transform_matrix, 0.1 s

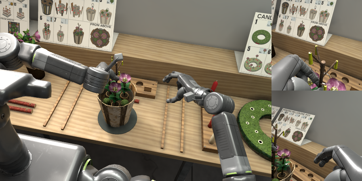R 416 -344 1177, 22 58 -79, 88 23 41, 66, tips 15 6 124, 24 87 125, 7 87 125, -10 40 66, -21 39 60. L 471 -125 1148, 45 -44 -78, -72 -69 -3, 0, tips 16 -38 124, 17 -54 125, 6 -45 63, -10 -43 56, -22 -42 51. Base. Camera -194 -288 1796, 68 8 -73, 17 -98 6
right matrix: -0.421 0.880 0.217 0.416 0.784 0.233 0.576 -0.344 0.456 0.413 -0.788 1.177; gripper: 0.066; thumb: 0.015 0.006 0.124; index: 0.024 0.087 0.125; middle: 0.007 0.087 0.125; ring: -0.010 0.040 0.066; little: -0.021 0.039 0.060
left matrix: 0.522 -0.725 0.450 0.471 -0.577 -0.688 -0.439 -0.125 0.628 -0.031 -0.778 1.148; gripper: 0.000; thumb: 0.016 -0.038 0.124; index: 0.017 -0.054 0.125; middle: 0.006 -0.045 0.063; ring: -0.010 -0.043 0.056; little: -0.022 -0.042 0.051
base: 0.000 0.000 0.000

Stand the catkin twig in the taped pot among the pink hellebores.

right matrix: -0.421 0.881 0.216 0.416 0.784 0.233 0.576 -0.345 0.457 0.412 -0.788 1.177; index: 0.024 0.086 0.125; middle: 0.006 0.088 0.125; little: -0.022 0.039 0.059
left matrix: 0.524 -0.724 0.449 0.468 -0.578 -0.689 -0.437 -0.128 0.626 -0.030 -0.779 1.146; thumb: 0.016 -0.047 0.121; index: 0.018 -0.044 0.122; middle: 0.006 -0.044 0.063; ring: -0.010 -0.043 0.055; little: -0.021 -0.041 0.052
